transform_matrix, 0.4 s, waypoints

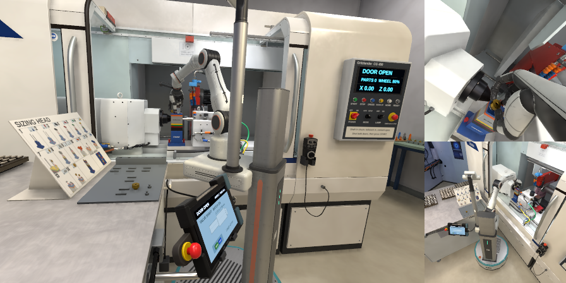R 698 -338 1162, 6 1 -100, 65 -76 3, 2, tips 10 49 155, 37 80 156, 9 63 99, -14 59 88, -30 58 79. Base. Camera -393 911 1273, 49 -85 -20, -86 -51 4
matrix: 0.760 0.648 0.056 0.698 0.648 -0.761 0.006 -0.338 0.046 0.032 -0.998 1.162; gripper: 0.002; thumb: 0.010 0.049 0.155; index: 0.037 0.080 0.156; middle: 0.009 0.063 0.099; ring: -0.014 0.059 0.088; little: -0.030 0.058 0.079
base: 0.000 0.000 0.000

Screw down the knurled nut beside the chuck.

matrix: 0.760 0.648 0.055 0.698 0.648 -0.761 0.007 -0.338 0.047 0.031 -0.998 1.162; gripper: 0.000; thumb: 0.022 0.051 0.152; index: 0.029 0.078 0.154
